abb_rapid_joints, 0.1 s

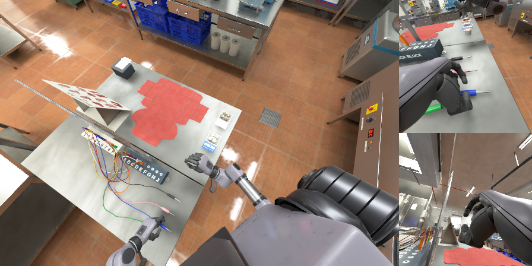R joints -33 -3 106 137 -45 -118, 333 -35 175, 73 63 -28, 44 -10 89, 8, tips 15 30 108, 22 63 109, 5 43 74, -11 40 66, -27 38 60. L joints -40 30 117 65 -61 -40, 148 251 20, -35 -25 -90, -69 72 6, 8, tips 15 -30 108, 22 -63 109, 5 -43 74, -11 -40 66, -27 -38 59. Torso joints 577. Base. Head -34 69. Camera 206 -32 861, 30 -20 -93, -57 -82 0
T_ROB_R: MoveAbsJ [-32.8,-3.4,105.5,137.3,-45.1,-118.4], vmax, fine, tool0;
T_ROB_R: g_MoveTo 8.0;
T_ROB_R: Set_thumb [15.3,30.2,108.1];
T_ROB_R: Set_index [22.3,63.0,109.4];
T_ROB_R: Set_middle [5.0,43.5,74.3];
T_ROB_R: Set_ring [-11.3,40.0,66.0];
T_ROB_R: Set_little [-27.0,37.6,59.6];
T_ROB_L: MoveAbsJ [-40.3,29.7,117.1,65.2,-61.3,-40.5], vmax, fine, tool0;
T_ROB_L: g_MoveTo 8.1;
T_ROB_L: Set_thumb [15.2,-29.8,108.1];
T_ROB_L: Set_index [22.3,-62.5,109.2];
T_ROB_L: Set_middle [5.0,-43.3,74.1];
T_ROB_L: Set_ring [-11.3,-40.1,66.0];
T_ROB_L: Set_little [-27.0,-37.5,59.2];
Set_torso [576.6];
Set_base [0.0,0.0,0.0];
Set_head [-34.4,68.8];

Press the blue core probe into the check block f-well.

T_ROB_R: g_MoveTo 8.2;
T_ROB_R: Set_thumb [15.1,30.1,107.7];
T_ROB_R: Set_index [22.1,63.1,109.5];
T_ROB_R: Set_middle [5.0,43.5,74.4];
T_ROB_R: Set_ring [-11.6,40.8,65.6];
T_ROB_R: Set_little [-27.5,38.3,59.0];
T_ROB_L: MoveAbsJ [-37.5,32.1,116.9,67.0,-63.5,-39.5], vmax, fine, tool0;
T_ROB_L: g_MoveTo 8.4;
T_ROB_L: Set_thumb [15.1,-29.1,108.0];
T_ROB_L: Set_index [22.1,-62.6,109.1];
T_ROB_L: Set_middle [5.0,-43.4,73.6];
T_ROB_L: Set_ring [-11.3,-40.1,66.2];
T_ROB_L: Set_little [-27.2,-37.5,59.2];
Set_base [0.2,0.2,0.0];
